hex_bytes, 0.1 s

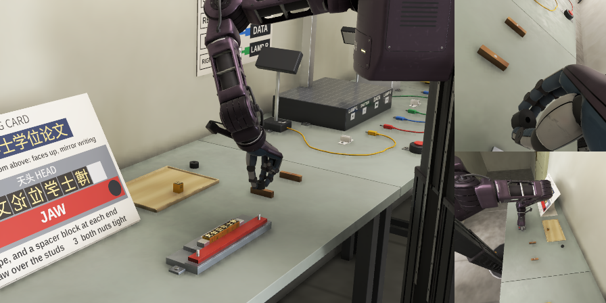R 87 565 1518, -1 100 0, 66 0 75, 17, tips 13 24 104, 20 53 105, 5 54 105, -8 36 47, -18 35 42. Base. Camera 1448, 1 31 95, 100 -3 0

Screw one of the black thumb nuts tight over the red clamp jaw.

776751831800800800F917FF7D080E80280F80280B81D807800800800800800800800800800
